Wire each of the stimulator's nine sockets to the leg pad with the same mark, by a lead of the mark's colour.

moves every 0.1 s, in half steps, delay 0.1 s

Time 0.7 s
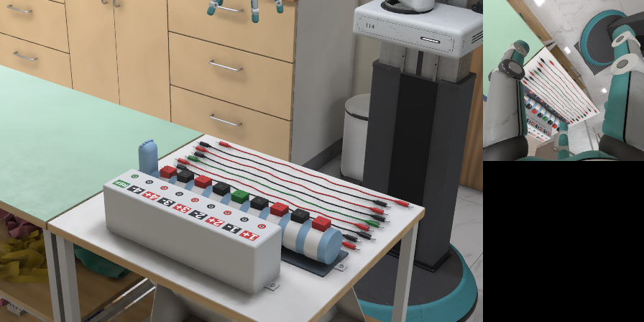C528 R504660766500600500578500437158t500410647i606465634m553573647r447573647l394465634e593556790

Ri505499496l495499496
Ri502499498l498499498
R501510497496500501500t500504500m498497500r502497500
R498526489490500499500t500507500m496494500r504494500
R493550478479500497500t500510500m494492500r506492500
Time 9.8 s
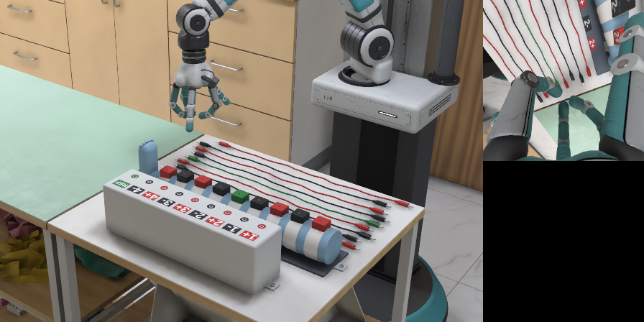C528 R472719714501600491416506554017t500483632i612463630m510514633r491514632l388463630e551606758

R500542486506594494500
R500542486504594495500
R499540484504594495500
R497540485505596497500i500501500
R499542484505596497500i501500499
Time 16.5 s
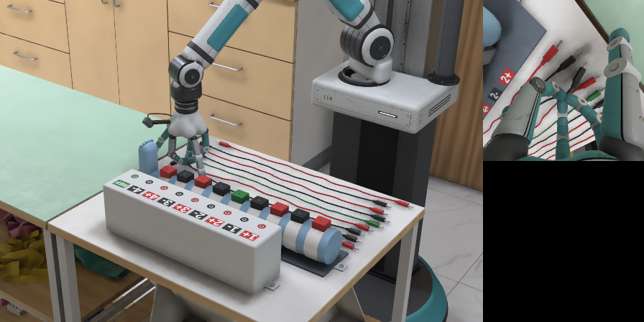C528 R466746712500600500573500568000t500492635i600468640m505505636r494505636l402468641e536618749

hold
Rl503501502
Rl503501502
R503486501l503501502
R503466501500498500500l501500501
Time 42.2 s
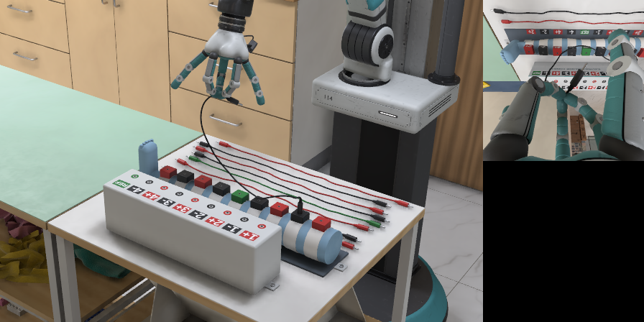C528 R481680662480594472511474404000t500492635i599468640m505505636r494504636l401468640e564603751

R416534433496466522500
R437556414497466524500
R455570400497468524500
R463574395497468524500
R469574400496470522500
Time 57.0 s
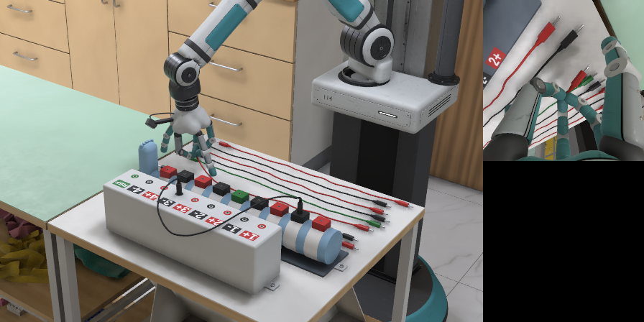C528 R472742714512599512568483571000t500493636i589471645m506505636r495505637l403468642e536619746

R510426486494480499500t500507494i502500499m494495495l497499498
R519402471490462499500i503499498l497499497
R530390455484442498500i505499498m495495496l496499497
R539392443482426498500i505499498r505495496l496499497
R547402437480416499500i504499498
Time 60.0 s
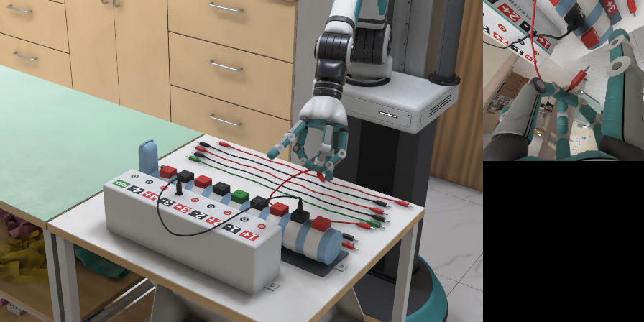C528 R538699606483579441582478447000t500493636i599468640m506505637r494504637l397467638e575609732

R498570494
R500550500
R501528504
R499512506
R498502504
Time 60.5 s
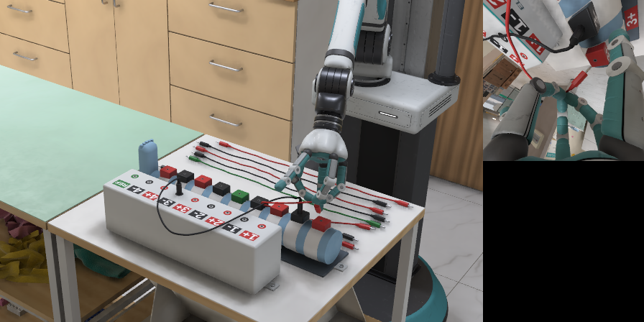C528 R538713604482578440586483452000t500493636i599468640m506505637r494504637l397467638e574612727

R499500503
hold
hold
hold
hold
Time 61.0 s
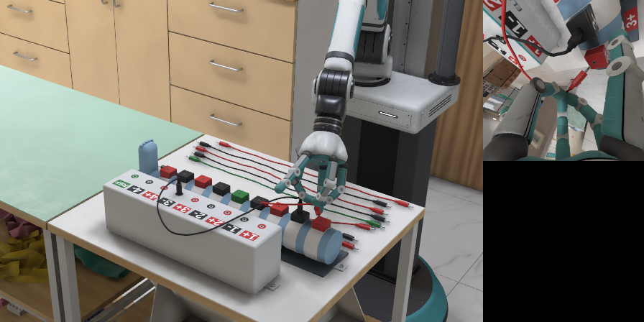C528 R538714604482578440586483452000t500493636i599468640m506505637r494504637l397467638e573612726

hold
R498496504
hold
hold
hold
R504500507498494504500
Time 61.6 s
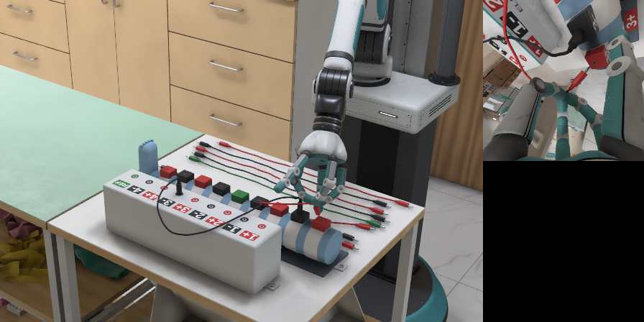C528 R538714605482578440586483452000t500493636i599468640m506505637r494504637l397467638e573612727

R508502509497490509500
R510504508495490511500
R510506508495492511500
R508506502497494507500
R507504496
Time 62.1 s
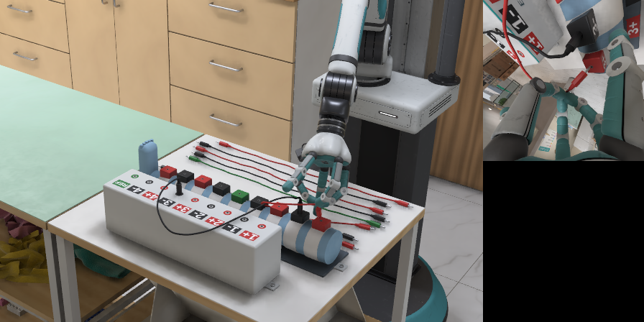C528 R541715605481574436591489460000t500493636i599468640m506505637r494504637l397467638e575611727

R503506493
R501508494
R501506497
R500502500
R501500504
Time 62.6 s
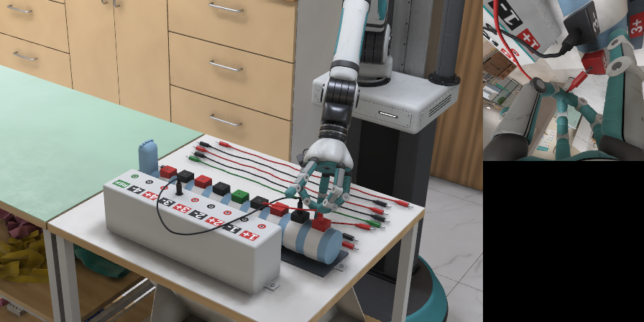C528 R541718604481574436591489460000t500493636i599468640m506505637r494504637l397467638e574613725

R502500506
R501498509502500499500
R502494513508500497500
R502492518520500494500
R502492521529500493500
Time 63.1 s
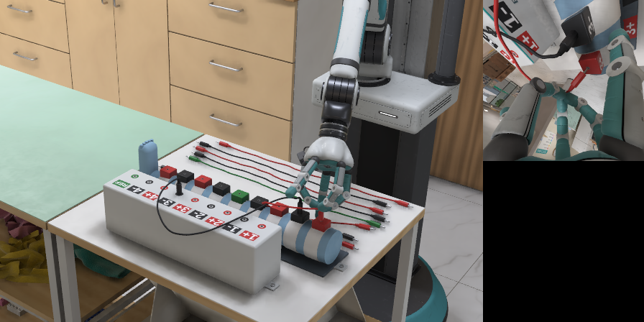C528 R542717606483579441591489459000t500493636i599468640m505505637r494504637l397467638e574612726

R503496522532500490500
R505498521532500490500
R503500515520500494500
hold
hold
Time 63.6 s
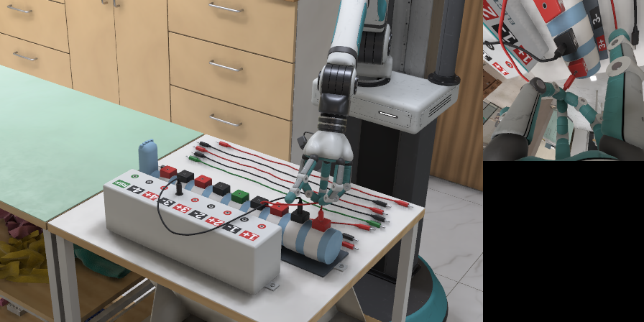C528 R543716610488590459590492457000t500493635i599468640m506504637r494504637l397467638e574614724

hold
R501510502
R502520503t500508493m493495494r507495494
R502526503t500510492i498501501m492493493r508493493l500500499
R501526502t500510491i497501502r508492492l501500501
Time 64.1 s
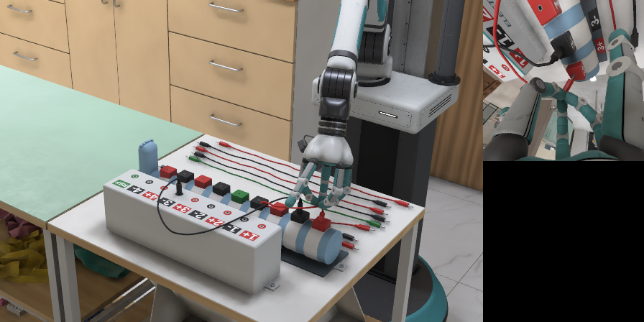C528 R543720610488590459590492457000t500493635i599468640m506504636r494504637l397467638e573615723

R499526503i496501502m492493493l502500501
R499526506i495502503
R498530508503500501500l501500500
R498534508i496501502l503501502
R498524508t500509493i497501501l505502503
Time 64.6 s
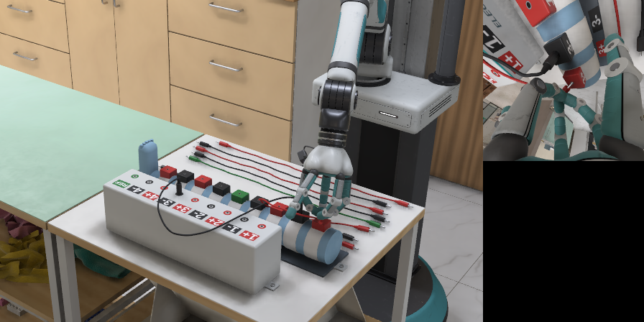C528 R543727610488590459590493457000t500494634i593470644m503505636r491501637l400467640e573617720

Ri497501501l506502503
Ri497501501l504502502
Rl504501502
Rl505502502
hold
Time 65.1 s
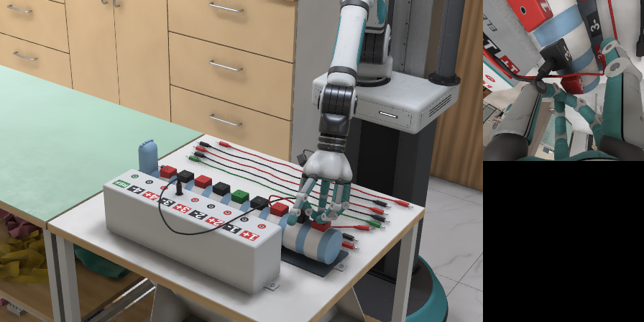C528 R543728610487591460590494458000t500495634i589471645m504505636r491502637l408470644e573618720

hold
hold
hold
hold
hold
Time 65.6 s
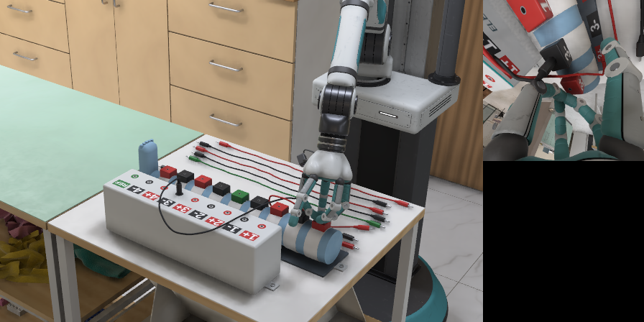C528 R543728610487591460590494458000t500495634i589471645m504505636r491502637l411471645e573618720

hold
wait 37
R501494504t500511490i502499499m493490491r513493490l498499499
R501484504t500518482i504499498m489485483r517487482l496499498
R499470503t500524473m485479474r521482473l497499499
R499460503i502500499
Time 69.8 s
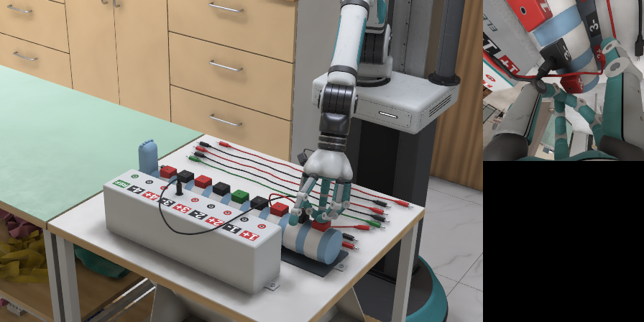C528 R543726610488591460590494458000t500495634i591470644m503505635r491501636l409470644e573616721

R499452503t500516481i505498497m490486482r516489481l494498497
R499446503t500508492i511496493m495492492r510495491l488496492
R501452504501504497500t500496498i517494489m502502497r503506497l487496492
R502460511501510494500t500491499i516495489m505507498r499510498l487496491
R511464527505526487500t500488500i511497491m507509499r498512499l490497493
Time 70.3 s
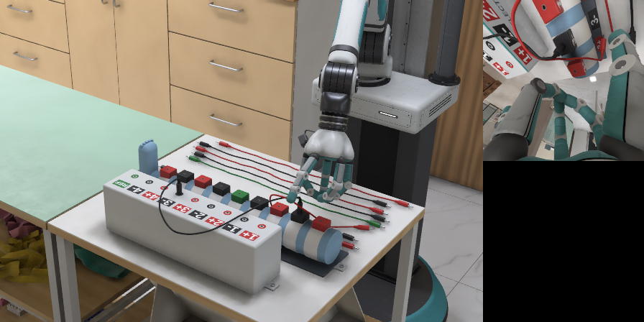C528 R543714610488591460589492455000t500494632i605466636m504506634r491502634l396466637e574613726

R520466544509546477500t500489501m505508500r497510500l492497493
R530480562513568469500r499507500
R533500574516582467500t500498500i502499498
R534520576519584471500i502499498m501500500l499500499
R533538574521582474500
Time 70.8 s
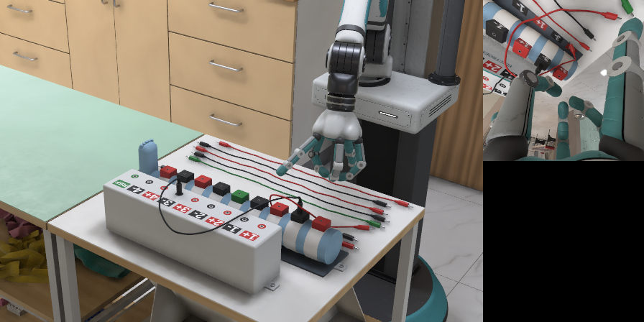C528 R550710625492597476547482414019t500482633i609465633m510515633r490514632l387463629e577608732

R530568566520578479500t500501500i504499496r500499500
R526592560519570485500
R523604552517562489500
R520602547513552491500
R513580534508536494500
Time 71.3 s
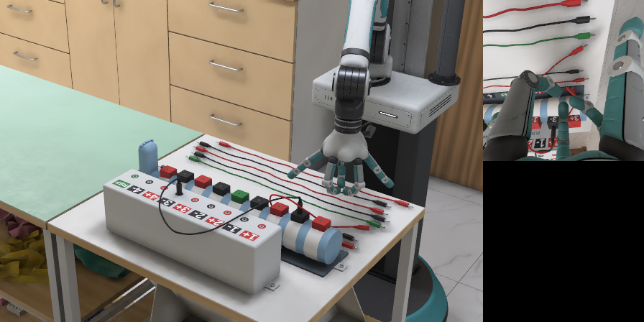C528 R558732642498600496480496402018t500483632i610465632m510514633r490514632l387463629e577612726

R506550520506520498500
R503524508502508499500
R501510504500502500500
R499502503
R499500503
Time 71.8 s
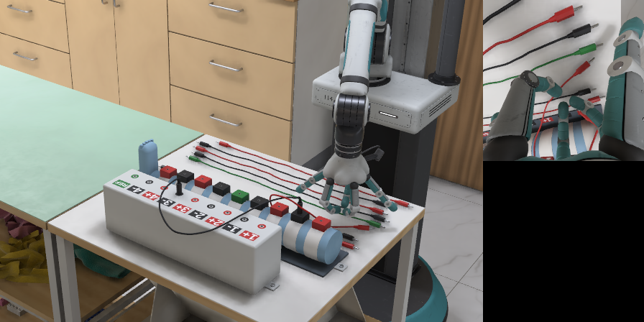C528 R560743646499600500467500406018t500483632i610465632m510514633r490514632l387463629e576615722

hold
hold
hold
R509510499
R516522494499498498500
R514526495
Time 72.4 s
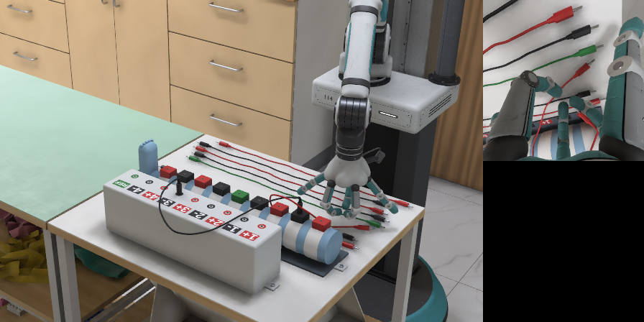C528 R561746645500600500468500405018t500483632i610465632m510514633r490514632l387463629e577616721

R509526499500498500500
R506526501
R503526501
R498520501
R499514503
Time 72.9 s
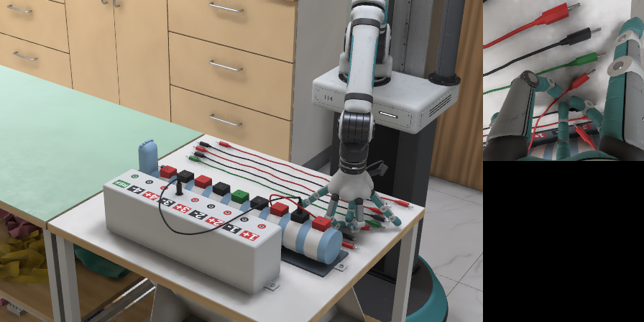C528 R563753644500600500469500405018t500483632i610465632m510514633r490514632l387463629e576619717

R499506503
R499502503
hold
Rm499500500
Rt500503500m498497500r502498500
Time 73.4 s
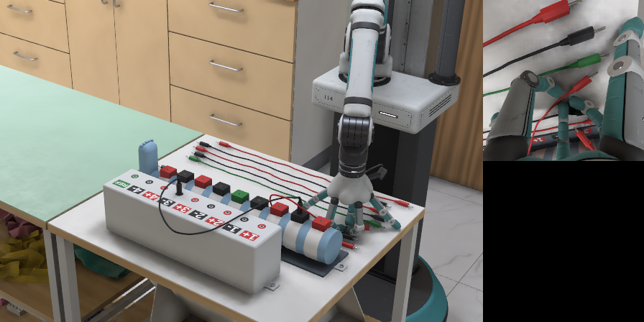C528 R563754644500600500469500405018t500483632i610465632m510514633r490514632l387463629e576620716

Rt500505500m497496500r503496500
Rm497496500
Rt500505500m497496500r503496500
Rt500505500m497496500r503496500
Rt500505500m497496500r503496500
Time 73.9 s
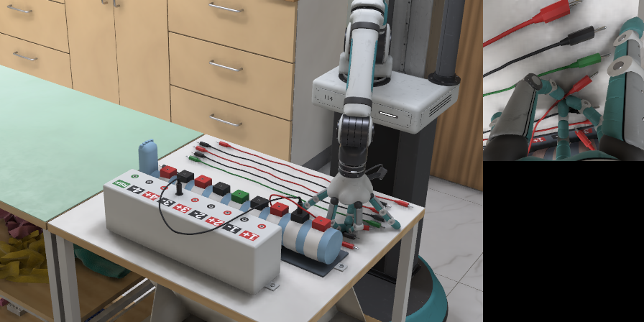C528 R563754644500600500469500405006t500490632i610465632m507509633r493509633l387463629e576620716

Rt500505500m497496500r503496500
Rt500505500m496495501r504496501
Rt500505499m495495501r505495501
Rt500501499m495494500r506495500
R501504504502500499500t500504497i503499497m497497497r504498497
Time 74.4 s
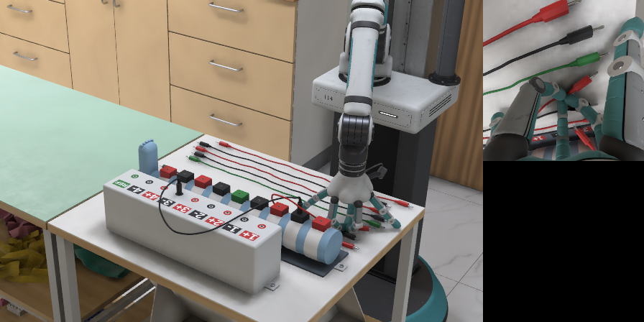C528 R563753644500600499469499405000t500492635i610465632m506506636r494505636l387463629e576620716

Rt500507495i501499498m495496495r505496495l503501503
Rt500509493i498500502m494495494r506495494l506502505
Rt500509493i495501504m494494494r507495494
R501500504i494502504l506502505
R501492504i494502504l506502505
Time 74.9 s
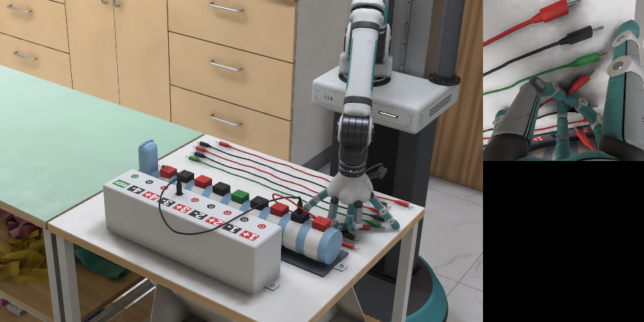C528 R563754644500600500469500405000t500493634i605466636m505506635r494505635l393465634e576620716

R498480504i494502505l506502505
R492468503i494502504l506502504
R487460506i494502504l506502504
R482452505l507502504
R483460504i496502502l507502504
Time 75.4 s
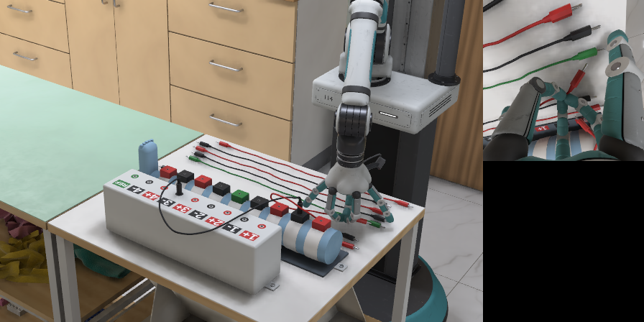C528 R560745645500600500469500405000t500493634i597468642m505506635r494505635l402468640e576616721

R492480503i496501502l507502504
Ri496501502l506502503
R499498503i496501502
Rl503501501
R499494503i497501501
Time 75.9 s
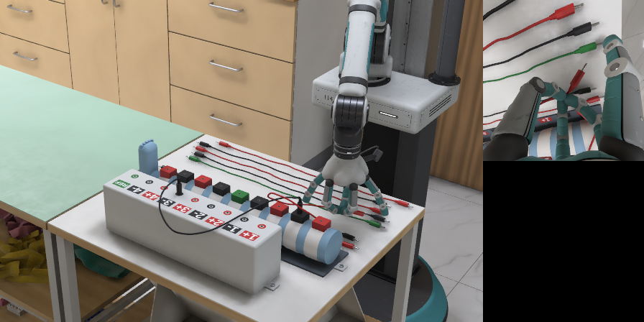C528 R559743645500600500469500405000t500493634i591470644m505506635r494505635l410471645e576615722

R501486502498498501500
R503474501498496501500
R503454501497494499500i499500500
R503434498496490501500
R505416497496486501500
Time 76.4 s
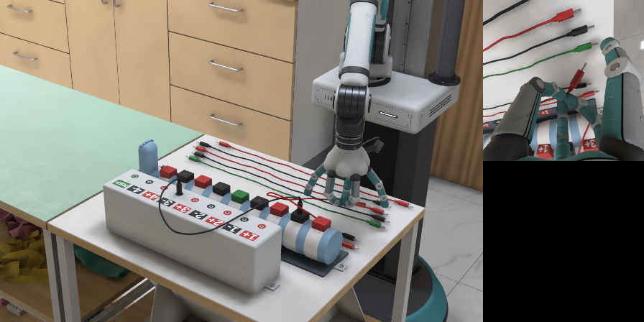C528 R560733644500600498473498404000t500493634i589471645m505506635r494505635l411471645e577611727

R507402493494482502500
R505394489492476503500
R504392485491470504500
R504392481487466506500
R503394476486464507500
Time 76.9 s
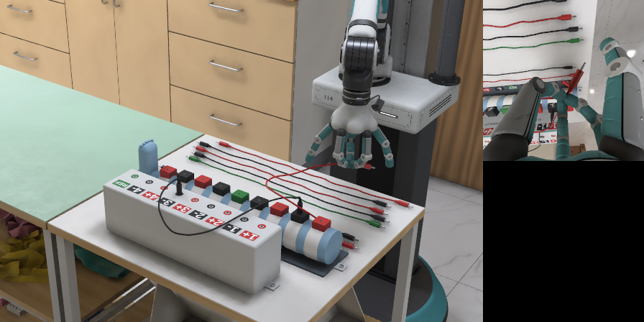C528 R561705640498599489498489401000t500493634i589471645m505506635r494505635l411471645e581604740

R504394473487462509500
R502394474488462511500
R503394479486460512500
R502392484486460512500
R502392492487462513500
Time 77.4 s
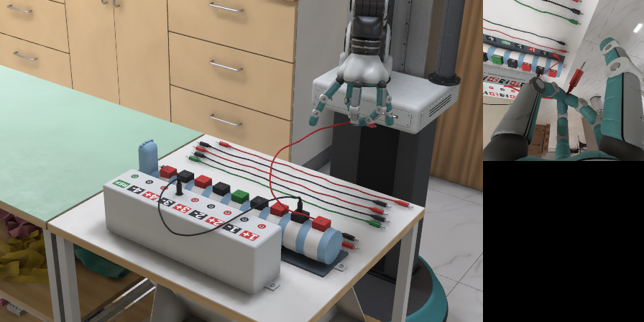C528 R562676633495597475536479409000t500493634i589471645m505506635r494505635l411471645e583601748

R502392499487462513500
R500392507487462516500
R500392514487464516500
R501398523490466517500
R499410534493470514500
